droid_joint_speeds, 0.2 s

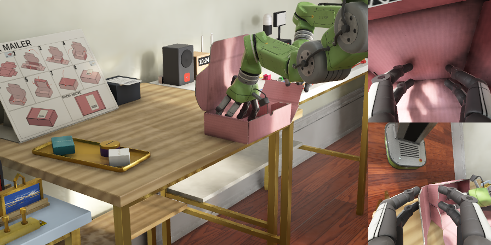R joints 23 -7 82 12 91 -149 -46, 438 -228 887, -22 60 -77, 8 80 59, 35, tips 18 -26 146, 18 25 147, -18 25 147, -18 -27 147. L joints -28 -14 58 49 19 -86 -46, 530 -17 805, 37 -8 -93, 19 98 -1, 65, tips 18 39 147, 18 -41 146, -18 -41 146, -18 41 147. Torso joints 725. Base. Camera -415 1338 1316, 61 -73 -29, -77 -64 -3

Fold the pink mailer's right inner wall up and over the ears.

[-0.36, -0.25, 0.40, 0.09, -0.14, 0.11, 0.29, 0.73, 0.000, 0.000, 0.000, 0.000, 0.000, 0.000, 0.000, 0.000, 0.000, 0.000, 0.005, -0.002, 0.00, 0.00, 0.00, 0.00, 0.00, 0.00, 0.00, 0.49, 0.000, 0.000, 0.000, 0.000, 0.000, 0.000, 0.000, 0.000, 0.000, 0.000, 0.000, 0.000, 0.000, 0.000, 0.000, 0.00]
